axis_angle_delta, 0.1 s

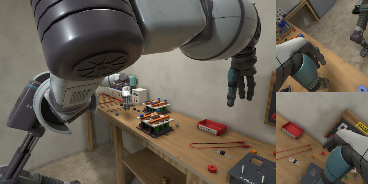R 583 -636 313, 0 0 -100, 100 0 0, 119, tips 21 -14 152, 30 130 154, 6 130 155. L 599 163 92, 1 0 -100, 40 92 0, 40, tips 22 -28 154, 34 -88 155, 9 -88 155. Base. Camera -54 -834 464, 60 77 -20, 78 -62 -3

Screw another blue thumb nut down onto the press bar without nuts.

right position: 0.0 0.0 -0.1; rotation: -0.45 0.88 -0.17 0.2; index: 0.0 0.0 0.0; middle: 0.0 0.0 0.0
left position: -2.1 5.3 -2.0; rotation: 0.11 0.20 0.97 3.1; gripper: 3.9; index: 0.0 0.0 0.0; middle: 0.0 0.0 0.1
